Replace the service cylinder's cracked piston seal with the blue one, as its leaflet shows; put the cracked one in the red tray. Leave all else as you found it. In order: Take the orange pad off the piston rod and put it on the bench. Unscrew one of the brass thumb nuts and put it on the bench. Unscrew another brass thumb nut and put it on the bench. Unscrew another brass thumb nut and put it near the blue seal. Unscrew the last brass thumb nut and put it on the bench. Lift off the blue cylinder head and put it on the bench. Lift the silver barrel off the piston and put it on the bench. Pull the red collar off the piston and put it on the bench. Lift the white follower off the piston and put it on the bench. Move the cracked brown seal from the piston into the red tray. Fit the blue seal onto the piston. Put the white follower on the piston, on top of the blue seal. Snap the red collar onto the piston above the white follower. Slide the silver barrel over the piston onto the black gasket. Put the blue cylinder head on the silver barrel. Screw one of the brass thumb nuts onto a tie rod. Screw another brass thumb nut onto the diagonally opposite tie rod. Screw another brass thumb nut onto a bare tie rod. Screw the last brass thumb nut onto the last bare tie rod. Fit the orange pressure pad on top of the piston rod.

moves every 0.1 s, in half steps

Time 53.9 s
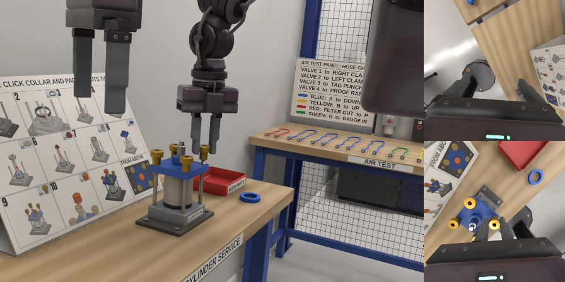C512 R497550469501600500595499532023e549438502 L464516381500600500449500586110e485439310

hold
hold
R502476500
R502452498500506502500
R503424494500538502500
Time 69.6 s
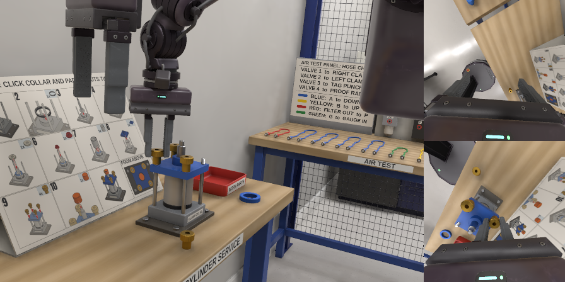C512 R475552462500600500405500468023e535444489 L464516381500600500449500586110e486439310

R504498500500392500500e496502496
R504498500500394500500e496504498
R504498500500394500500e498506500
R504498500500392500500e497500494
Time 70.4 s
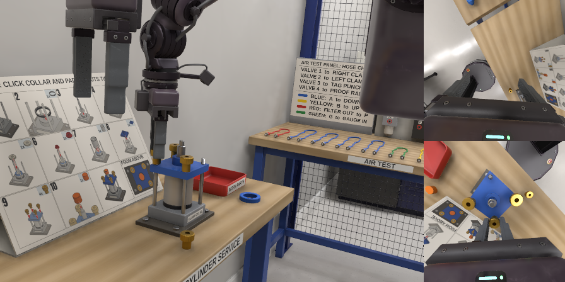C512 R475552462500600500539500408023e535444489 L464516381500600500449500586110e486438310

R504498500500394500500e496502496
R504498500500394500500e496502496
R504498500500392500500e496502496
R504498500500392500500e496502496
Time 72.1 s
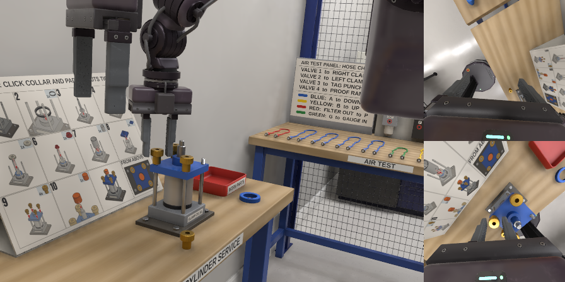C512 R475551462500600500595500532033e535440486 L464516381500600500449500586110e486438310

R502498502500546500500
R502498500500586502500
R504500502500604502500
R504500502500606500500
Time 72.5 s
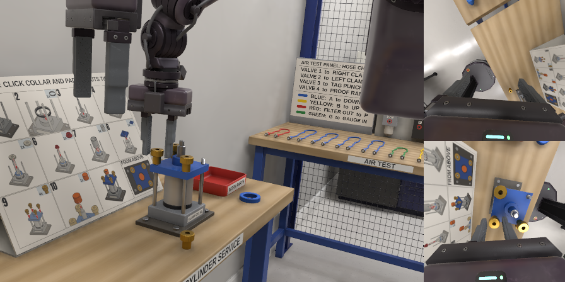C512 R475551462500600500595500468033e536445490 L464516381500600500449500586110e486438311

R502500500500606500500
R502498500500608500500
R504498500500608500500
R504500500500606500500
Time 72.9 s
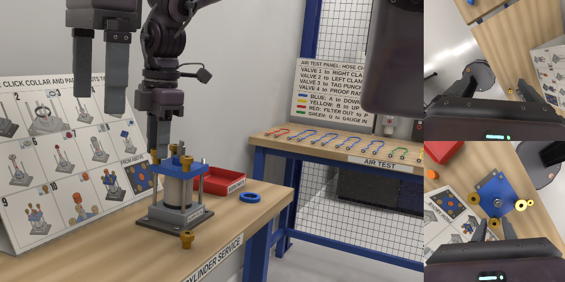C512 R475551462500600500550500413033e536452493 L464516381500600500449500586110e486438310

R504500500500606500500
R504498500500608500500
R502498500500608500500e498512500
R502500502500608500500e496504496
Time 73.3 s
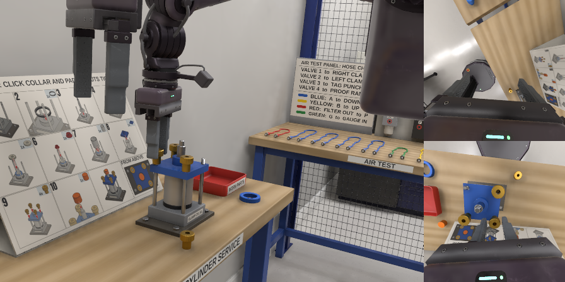C512 R475552462500600500461500408033e536457496 L464516381500600500449500586110e486439310

R504498500502606500500e496500496
R504498500500606500500e496500496
R504500500500608502500e496500496
R504500502500608500500e498502498
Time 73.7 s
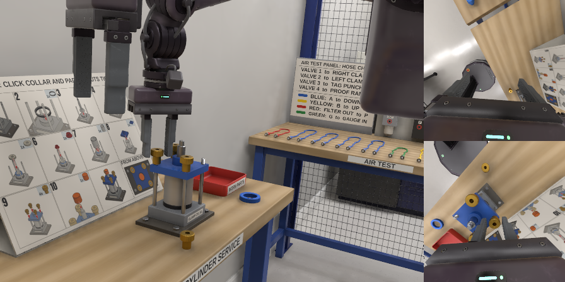C512 R475552462500600500406500466033e536457496 L464516381500600500449500586110e486438310

R502498500500608500500e496504496
R502498500500608500500e496502496
R504498500500606500500e496502496
R504500500500606500500e498502498
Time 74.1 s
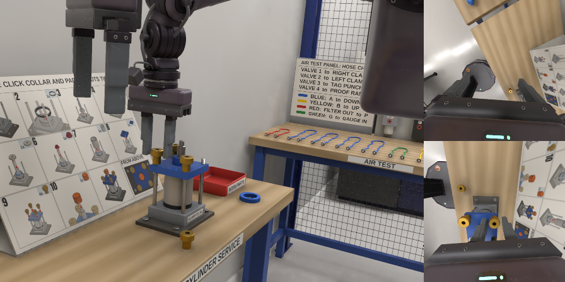C512 R475552462500600500407500537033e536457495 L464516381500600500449500586110e486438310

R504500500500608500500e496504496
R504498502500608500500e496500496
R502498500500608500500e498500498
R502498500500604500500e496500496
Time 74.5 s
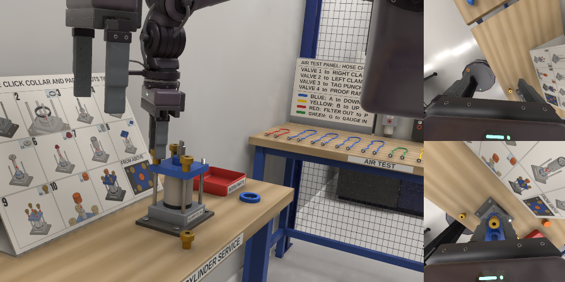C512 R475552462500600500474500597033e536457495 L464516381500600500449500586110e486438310

R504500500500594500500
R504500500500578502500
R504500500500546500500
hold
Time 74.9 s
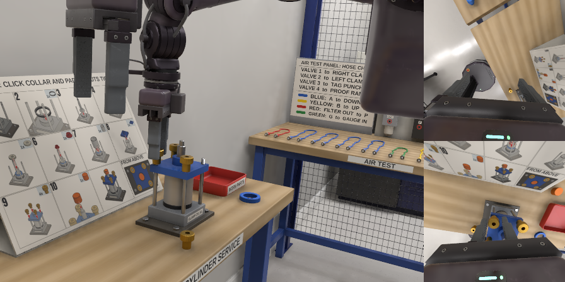C512 R475552462500600500521500598033e536459496 L464516381500600500449500586110e486438310

hold
hold
R502498500500500502467
hold
hold
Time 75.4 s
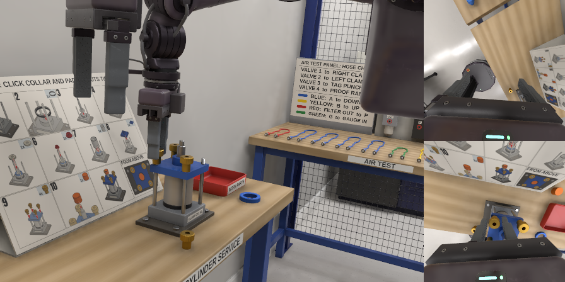C512 R475552462500600500521500598033e536459496 L464516381500600500449500586110e486438310

hold
hold
hold
hold
hold
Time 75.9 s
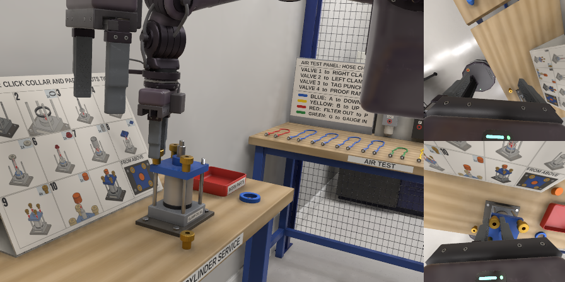C512 R475552462500600500521500598023e536459496 L464516381500600500449500586110e486438310

R504500500500474500500e497492494
R504500500500432500500
R504498500500402500500e495476488
R504498500500394500500
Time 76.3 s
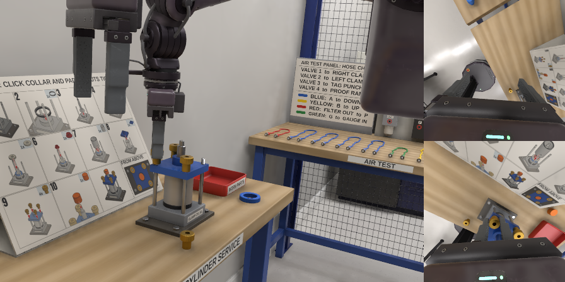C512 R475552462500600500476500597023e536456495 L464516381500600500449500586110e486438310

R504498500500392500500e495470484
R504498500500392500500
R504498500500392500500
R504498502500394500500
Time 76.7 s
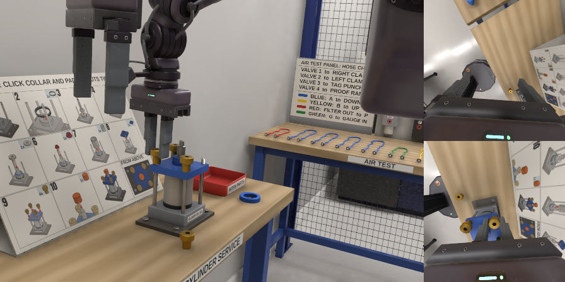C512 R475552462500600500418500557023e536449493 L464516381500600500449500586110e486438310

R504498502502394500500e494470475
R504498502502392500500
R504498502500392500500e495484484
R504498502500392500500e495502493
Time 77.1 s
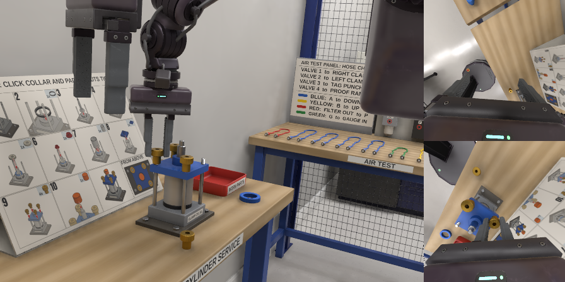C512 R475552462500600500405500468023e535444489 L464516380500600500449500586110e486438310

R504498502502392500500e496506498
R504498502500394500500e496502496
R504498502500394500500e495502493
R504498500502392500500e496502496
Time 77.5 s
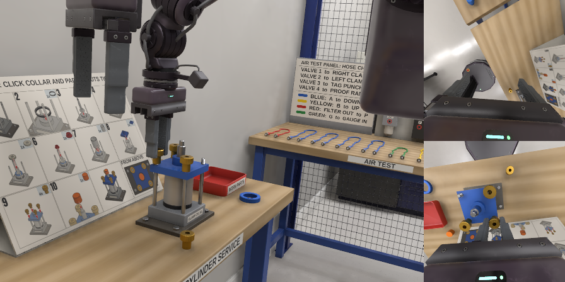C512 R475552462500600500459500409023e535444489 L464516381500600500449500586110e486438310

R504498500500392500500e496502496
R504498500500392500500e496502496
R504498500500392500500e496506498
R504498500500394500500e496506498
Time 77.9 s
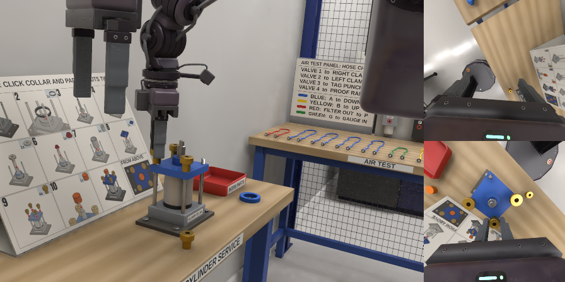C512 R475551462500600500539500408023e535444489 L464516381500600500449500586110e486438310

R504498500500394500500e496502496
R504498500500392500500e496502496
R504498500500392500500e496502496
R504498500500392500500e496502496
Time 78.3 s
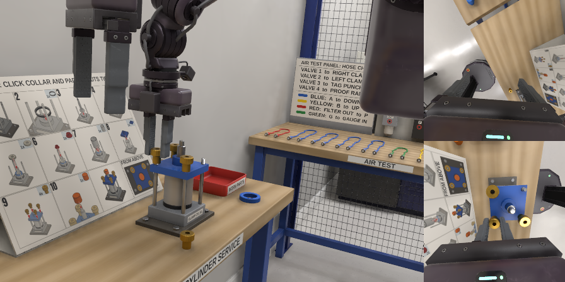C512 R475551462500600500590500457023e535443489 L464516381500600500449500586110e486438310

R504498500500400500500e496506498
R504498500500412500500
R504498500500436500500
R504498500500472500500
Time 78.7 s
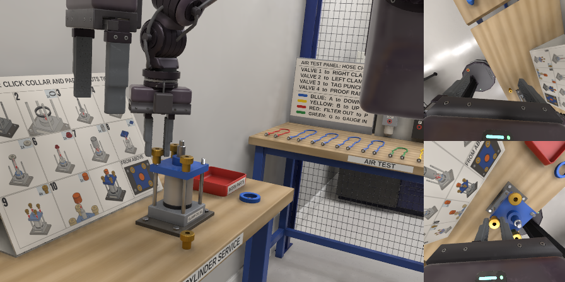C512 R475551462500600500595500530023e535442488 L464516381500600500449500586110e486438310

R504498500500494500500
hold
hold
R504498500500500500510
hold
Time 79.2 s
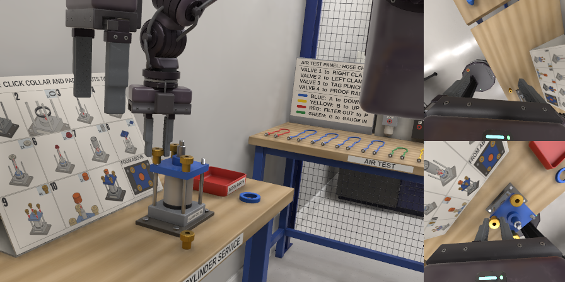C512 R475551462500600500595500533023e535442487 L464516381500600500449500586110e486438310

hold
hold
hold
hold
R502500502500524500500
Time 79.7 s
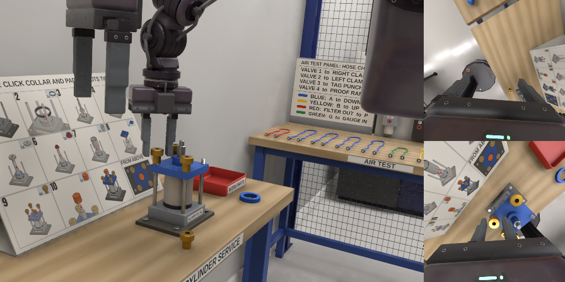C512 R475551462500600500595500533033e535442487 L464516381500600500449500586110e486438310

R502500500500568500500
R504500500500598502500
R504500502500606502500
R504498502500608500500
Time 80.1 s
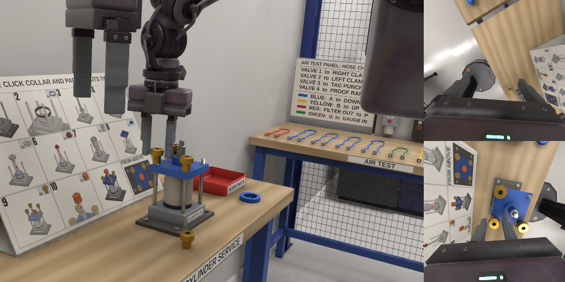C512 R475552462500600500598500479033e536447491 L464516381500600500449500586110e486438310

R502498500500608500500
R502500500500608500500
R504500500500608500500
R504498500500606500500
